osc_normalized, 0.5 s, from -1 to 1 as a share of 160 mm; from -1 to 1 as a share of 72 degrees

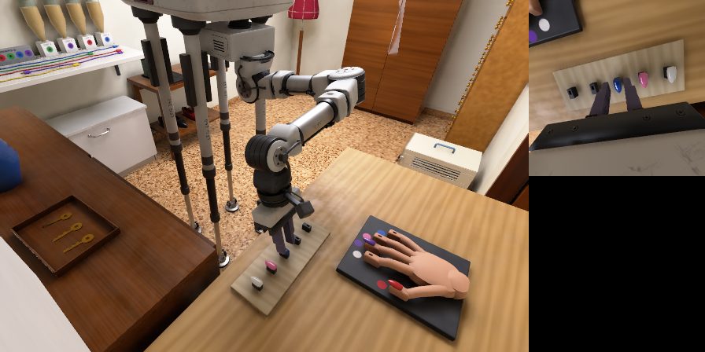R 699 -352 857, 26 2 -96, 10 -99 0, 25. Base. Camera 926 -665 1353, -54 57 -62, 72 70 2

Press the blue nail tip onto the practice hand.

[0.031, 0.009, -0.083, 0.000, 0.000, 0.000, 0.55, 0.000, 0.000, 0.000]
